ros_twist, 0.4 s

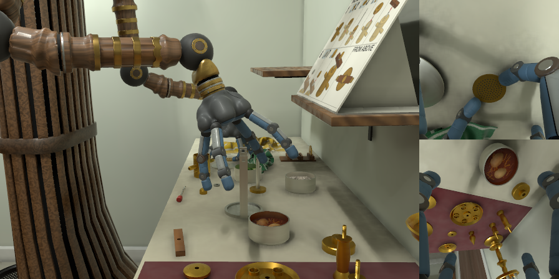R 559 -400 976, 40 -13 -91, 86 -28 42, 195, tips 0 -110 179, 109 0 179, 0 109 179, -109 0 179. L 454 446 782, 0 0 -100, -71 70 0, 48, tips 0 34 164, 135 0 166, 0 -33 163, -135 0 166. Camera 588 -1237 1209, -13 97 -19, 99 13 -2

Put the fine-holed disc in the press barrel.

right_twist: {linear: {x: 0.001, y: 0.000, z: 0.000}, angular: {x: 0.00, y: 0.00, z: 0.00}}
right_gripper: {position: 0.195}
right_thumb: {thumb_x: 0.000, thumb_y: 0.000, thumb_z: 0.000}
right_index: {index_x: 0.000, index_y: 0.000, index_z: 0.000}
right_middle: {middle_x: 0.000, middle_y: 0.000, middle_z: 0.000}
right_ring: {ring_x: 0.000, ring_y: 0.000, ring_z: 0.000}
left_twist: {linear: {x: -0.017, y: -0.043, z: 0.052}, angular: {x: 0.00, y: 0.00, z: 0.00}}
left_gripper: {position: 0.032}
left_thumb: {thumb_x: 0.000, thumb_y: -0.007, thumb_z: -0.006}
left_index: {index_x: -0.007, index_y: 0.000, index_z: 0.004}
left_middle: {middle_x: 0.000, middle_y: 0.003, middle_z: -0.002}
left_ring: {ring_x: 0.008, ring_y: 0.000, ring_z: 0.005}
